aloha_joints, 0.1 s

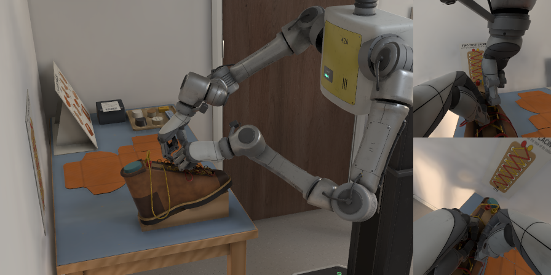R joints 51 26 -53 104 36 -94 72, 636 -17 198, -20 9 -98, 98 0 -20, 0, tips 18 44 123, 20 57 124, 7 48 68, -11 46 60. L joints 21 21 -48 109 -18 -53 86, 634 4 192, 42 -51 -75, -90 -16 -40, 0, tips 18 -42 122, 19 -59 125, 7 -47 80, -11 -43 71. Torso joints 831. Base. Camera 941 1406 935, -24 -88 -41, -96 27 -2
[0.375, 0.370, -0.835, 1.906, -0.312, -0.929, 1.497, 0.00, 0.018, -0.042, 0.122, 0.019, -0.059, 0.125, 0.007, -0.047, 0.080, -0.011, -0.043, 0.071, 0.894, 0.445, -0.930, 1.819, 0.620, -1.634, 1.262, 0.00, 0.018, 0.044, 0.123, 0.020, 0.057, 0.124, 0.007, 0.048, 0.068, -0.011, 0.046, 0.060, 0.831, 0.000, 0.000, 0.000]

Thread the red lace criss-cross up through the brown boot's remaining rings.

[0.375, 0.370, -0.835, 1.906, -0.312, -0.929, 1.497, 0.00, 0.018, -0.043, 0.122, 0.019, -0.057, 0.124, 0.007, -0.047, 0.079, -0.011, -0.043, 0.071, 0.895, 0.445, -0.930, 1.818, 0.620, -1.634, 1.263, 0.00, 0.019, 0.055, 0.118, 0.022, 0.046, 0.119, 0.007, 0.048, 0.068, -0.011, 0.046, 0.060, 0.831, 0.000, 0.000, 0.000]
